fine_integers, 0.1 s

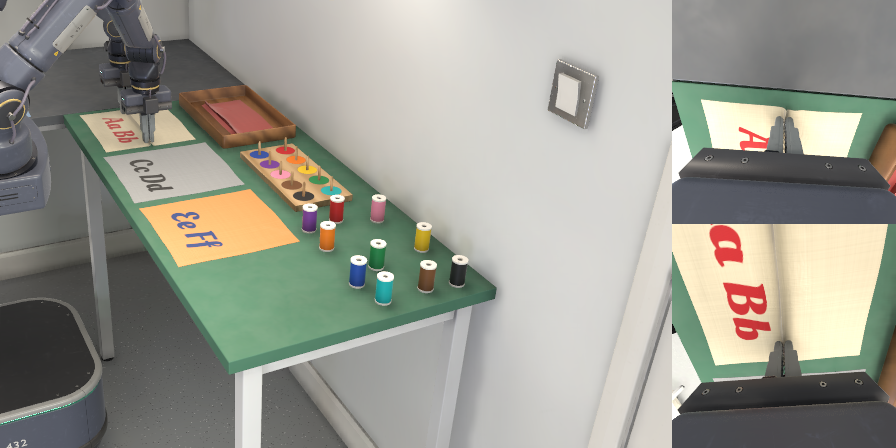R 425 -9 794, 0 0 -100, 100 0 0, 2. L 428 192 794, 0 0 -100, 100 0 0, 2. Base. Camera -124 -1863 1617, 45 75 -48, 88 -48 6
42500,-866,79380,-22217,-22192,-29,200,42764,19242,79404,-22227,-22160,-64,207,0,0,0

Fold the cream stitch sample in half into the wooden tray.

42598,-823,80108,-22219,-22193,-36,315,42750,19198,80121,-22221,-22158,-68,275,8,12,1
